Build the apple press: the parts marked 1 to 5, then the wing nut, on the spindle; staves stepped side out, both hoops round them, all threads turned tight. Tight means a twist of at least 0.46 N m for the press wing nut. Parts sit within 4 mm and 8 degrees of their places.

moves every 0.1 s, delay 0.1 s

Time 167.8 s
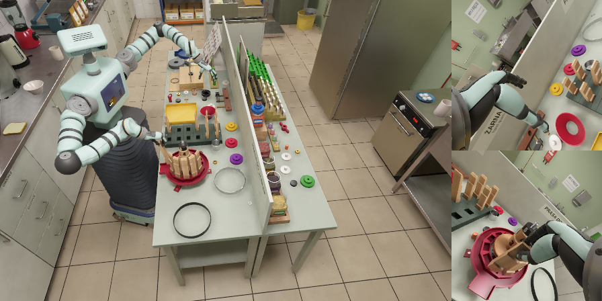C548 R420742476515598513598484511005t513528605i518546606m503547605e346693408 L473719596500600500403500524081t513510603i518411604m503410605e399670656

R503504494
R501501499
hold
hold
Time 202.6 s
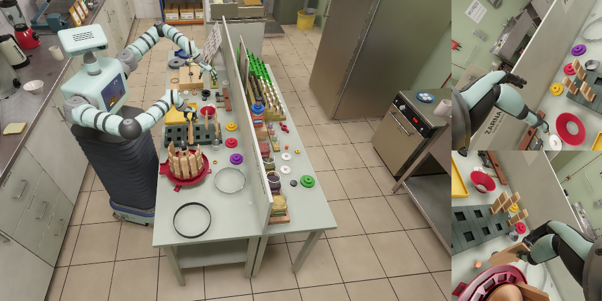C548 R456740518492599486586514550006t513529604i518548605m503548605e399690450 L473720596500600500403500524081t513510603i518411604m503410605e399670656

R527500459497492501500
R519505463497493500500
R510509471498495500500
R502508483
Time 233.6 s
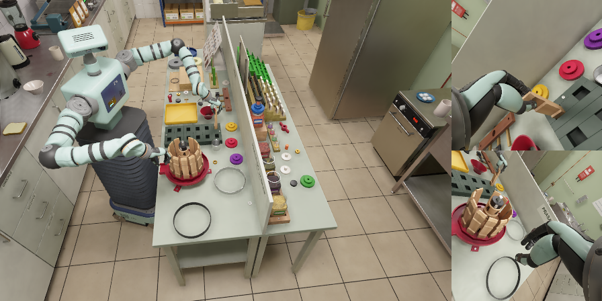C548 R432720430501600500585500552019t512524604i517555605m503555605e341683407 L487763571500600500401500489006t512471604i517454606m504452605e428679623

L498470500
L496469498500501499500e496481500
L489474488501507499500e497485499
L480481476502514499500e499490496
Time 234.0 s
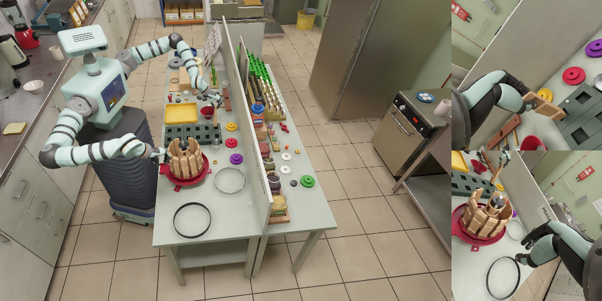C548 R432720430501600500585499552019t512524604i517555605m503555605e341683407 L484751569501600500400501494006t512471605i517454606m504452605e426672624

L476487472501517498500e500493495
L476490472501518498500
L478491474501518498500
L479493476500518498500
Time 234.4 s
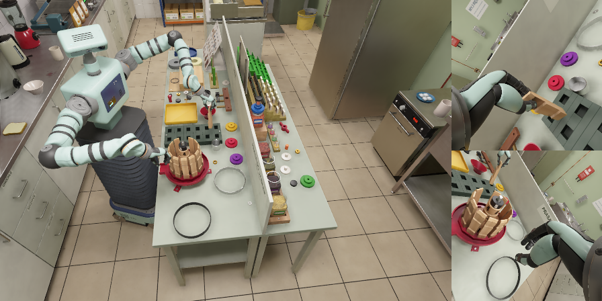C548 R432720430501600500585499552019t512524604i517555605m503555605e341683407 L475746556505600502402504520006t512471605i517454606m503452605e426669622

L480493478500518498500
L480494479500518498500
L481494479500519498500
L481494480500519498500
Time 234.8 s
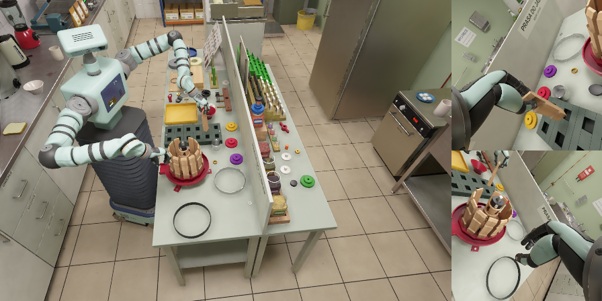C548 R432720430501600500585499552019t512524604i517555605m503555605e341683407 L467744546509600501412507547006t512471605i517454606m503452605e426669622

L481494480500518498500
L480495480499518498500
L480495480499518498500e501497495
L481496480499518498500
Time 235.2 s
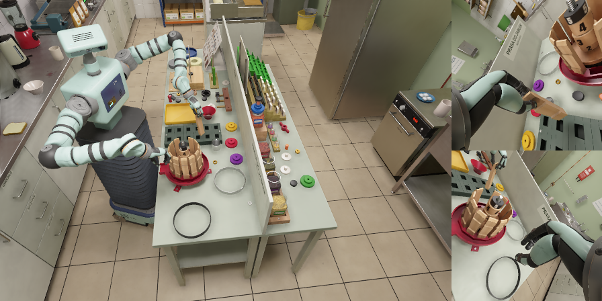C548 R432720430501600500585499552019t512524604i517555605m503555605e341683407 L460743537512599498426510567006t512471605i517454606m503452605e426669621

L481496480499518498500
L481495480499518498500
L480496479499519498500
L480496478498519498500
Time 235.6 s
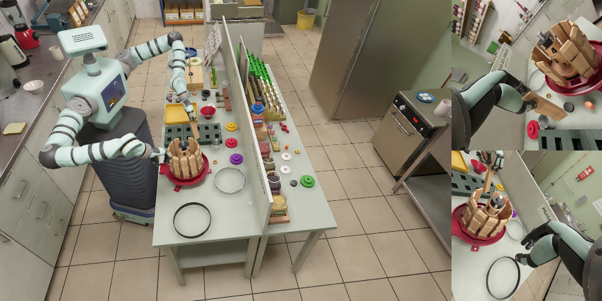C548 R432720430501600500585499552019t512524604i517555605m503555605e341683407 L451741526514599493451513586006t512471605i517454606m503452605e428668616

L479497476498518498500
L479498475498518499500
L479500473499517499500
L481503473498516498500e504500474
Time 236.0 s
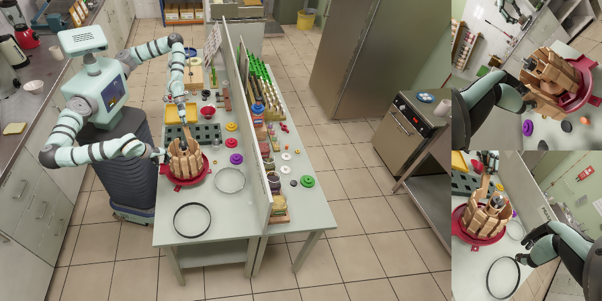C548 R432720430501600500585500552019t512524604i517555605m503555605e341683407 L442741514514598488476515596006t512471605i517454606m503452605e429668607

L486507479498512499500
L492508486499508500500
L497505494
hold
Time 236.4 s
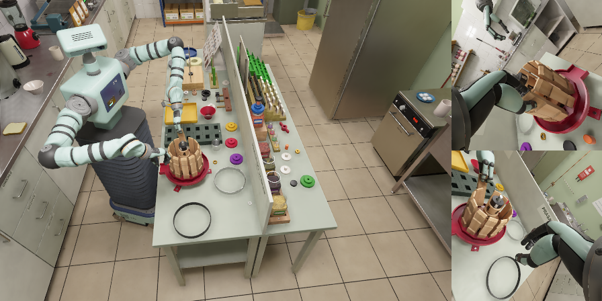C548 R432720430501600500585499552019t512524604i517555605m503555605e341683407 L439744506513598485490517598006t512471605i517454606m503452605e430669600

hold
hold
hold
hold
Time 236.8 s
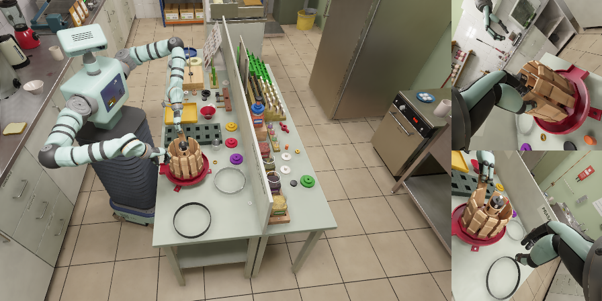C548 R432720430501600500585499552019t512524604i517555605m503555605e341683407 L439744507513598484489517598006t512471605i517454606m503452605e430669600

L501503499498497501500
L503507498497494503500
L503506499497496502500
L500504501
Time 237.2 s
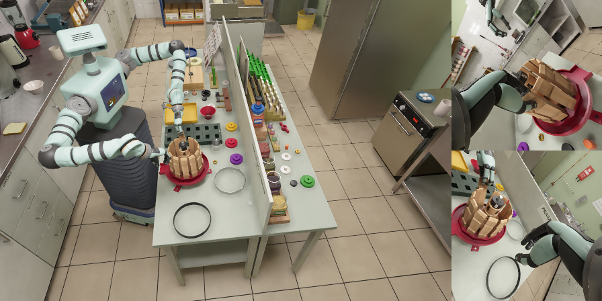C548 R432720430501600500585499552019t512524604i517555605m503555605e341683407 L440747505511598482484520597006t512471605i517454606m503452605e432675601

L497501503
L495499504500500500500
L496499504500500501500
L498500503501500503500
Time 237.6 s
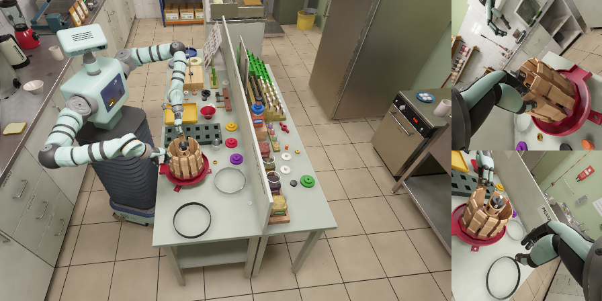C548 R432720430501600500585499552019t512524604i517555605m503555605e341683407 L439748506511598482484520597006t512471605i517454606m503452605e432676602

L504503499504501507500
L509506493506502511500m500503499
L513503489506500507500e467438416
L513499486507498501500e460458419
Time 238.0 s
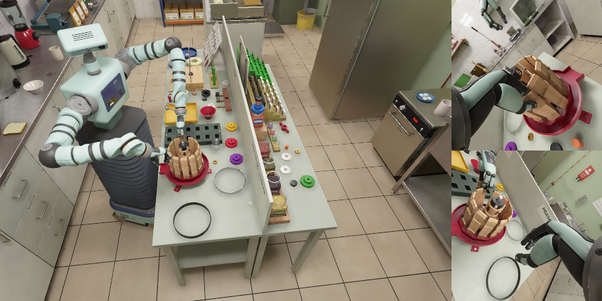C548 R432720430501600500585500552019t512524604i517555605m503555605e341683407 L443750504499599488483511598006t512471605i517454606m503452605e425657581

L504503489508499500500e468482440
L501504493506499500500e481498462
L500504499503500500500e491503480
L500502502501500500500e497503492
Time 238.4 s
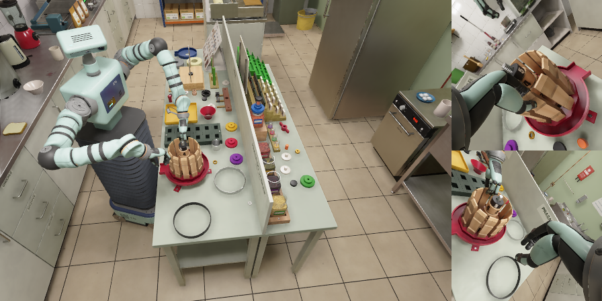C548 R432720430501600500585499552019t512524604i517555605m503555605e341683407 L444752500498600497482502598006t512471605i517454606m503452605e416653563

Le499502496
hold
Lt502487496i500510496m500503499
Lt501494498i500505498m500501499
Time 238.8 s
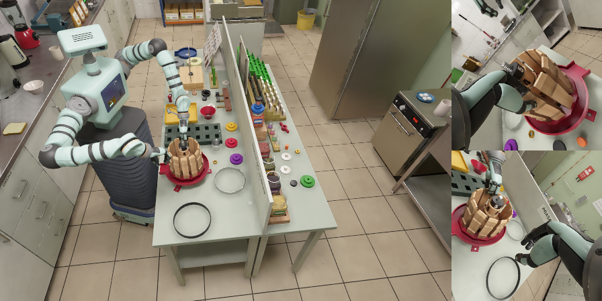C548 R432720430501600500585499552019t512524604i517555605m503555605e341683407 L444752500498600497482502598006t512471605i517454606m503452605e415653562

Lt500501500i500499500m500499500
hold
Lt500502500i499498500m500498500
L499499501500500500500t500502500i499498500m500497500
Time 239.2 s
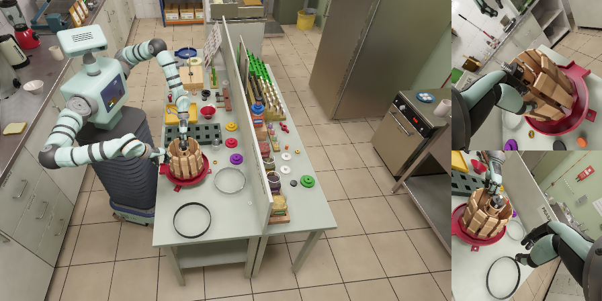C548 R432720430501600500585499552019t512524604i517555605m503555605e341683407 L444753500498600497482502598009t512473605i517452606m503451605e416653562

Lt500504500i500496500m500496500
Li500497500m500498500
Lt501500500i500495499m500499500
Li501497499
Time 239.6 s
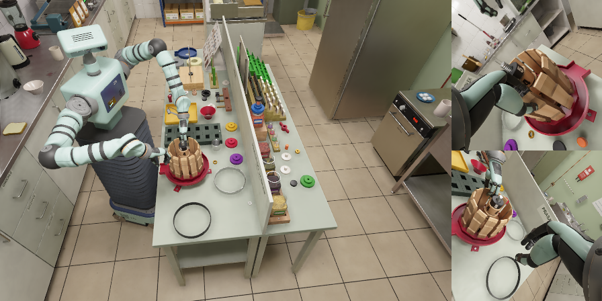C548 R432720430501600500585499552019t512524604i517555605m503555605e341683407 L444753500498600498482502598016t512476605i517448606m503447605e415653562

hold
Lt500499500i501500500
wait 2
L499488502t500502500i500498500m500497500e497494501
L499476503e492485503
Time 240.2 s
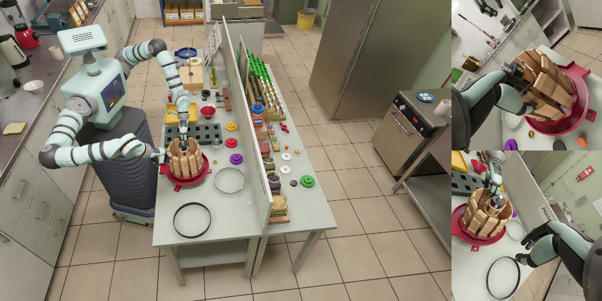C548 R432720430501600500585499552019t512524604i517555605m503555605e341683407 L444752500498600498482502598015t513475605i518447605m503447605e415652562

L499464503m500498500e487478504
L499457502e483474505
L499454501e483474506
L499456501e484478506
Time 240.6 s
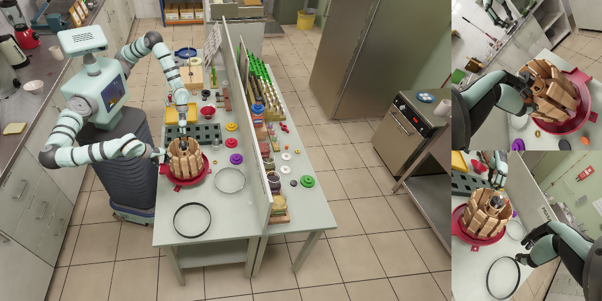C548 R432720430501600500585499552019t512524604i517555605m503555605e341683407 L445736500498600497482502598019t513477605i518445605m503445605e408641565

L499464502e488484506
L499476502e492491504
L500486501e497496501
Le500500499
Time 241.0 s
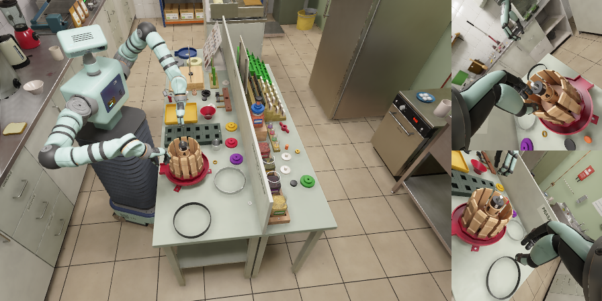C548 R432720430501600500585499552019t512524604i517555605m503555605e341683407 L444723500498600498482502598019t513477605i518445605m503445605e404635568

hold
hold
hold
B500495503
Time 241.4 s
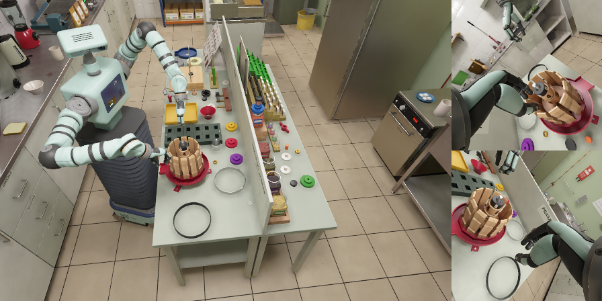C548 R432720430501600500585499552019t512524604i517555605m503555605e341683407 L444723500498600498482502598019t513477605i518445605m503445605e404635568

B500485507
B500475512
B499466517
B499457521
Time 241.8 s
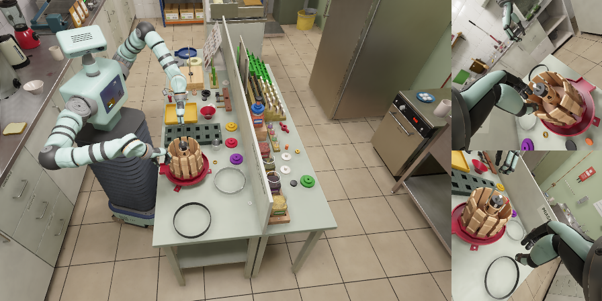C548 R433719427501600499584500554019t512524604i517555605m503555605e343683398 L444723497498600497479503598019t513477605i518445605m503445605e401635560

B500449525
B500443528
B500440530
B500438531
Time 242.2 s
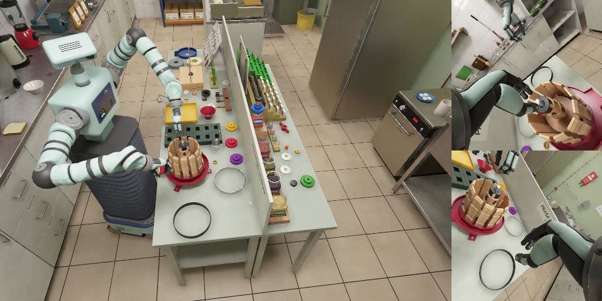C548 R436720411501600500579499561019t512524604i517555605m503555605e350683376 L442723482498600497472502596019t513477605i518445605m503445605e394635542

B500436531
B500437531
B500440530
B500445528
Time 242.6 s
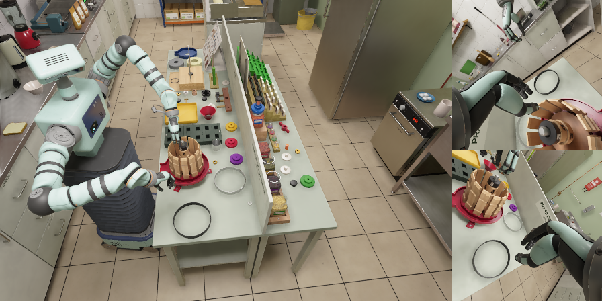C548 R443720394501600500573499568019t512524604i517555605m503555605e360683351 L441723465499600497463502593019t513477605i518445605m503445605e387635522

B500450525
B500457521
B500466517
B500476512
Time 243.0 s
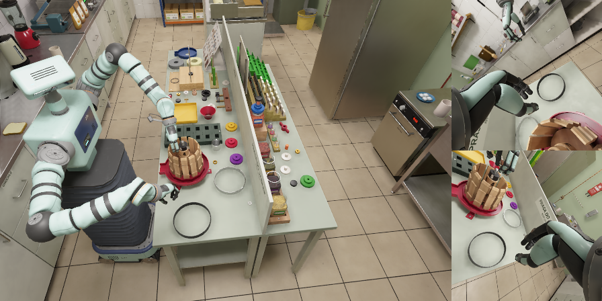C548 R448720382501600500568499573019t512524604i517555605m503555605e368683335 L442723453499600497456502590019t513477605i518445605m503445605e384635507

B500485507
hold
hold
R501505503500501500500t500498500i500502500m500502500 L500508500499496501500t500501500m500499500 B500500500
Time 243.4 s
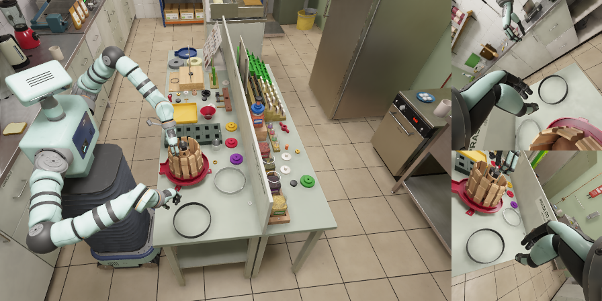C548 R450720379501600500567499574019t512524604i517555605m503555605e370683332 L442723450499600497454502589019t513477605i518445605m503445605e384635504

R503513502501502501500t500493500i500507500m500507500 L501519495499491502500t500506500i500494500m500494500e511514495
R505520498502503502500t500487500i500512500m500513500 L503526489499487502500t500512500i500488500m500488500e513517494
R507523498502504502500t500483500i500516500m500516500 L504530487498483502500t500516500i500484500m500484500e513519491
R507525501502505502500t500481500i500518500m500518500 L504530490498482503500t500518500i500482500m500482500e513520491
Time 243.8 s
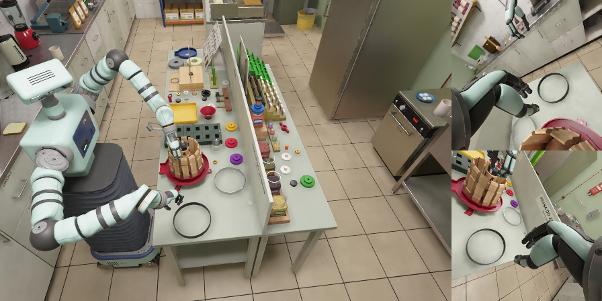C548 R452727380499600502569500572035t512516604i517563605m503564605e372687332 L443732447496600495441502581034t513484605i518437605m503437605e389642501

R507527503503506502500t500482500i500518500m500517500 L503528494498481503500t500519500i500482500m500482500
R508529505503507502500 L502525494497481502500
R508530504503507503500 L501524494496482502500
R508530502504507503500 L502524494496482502500
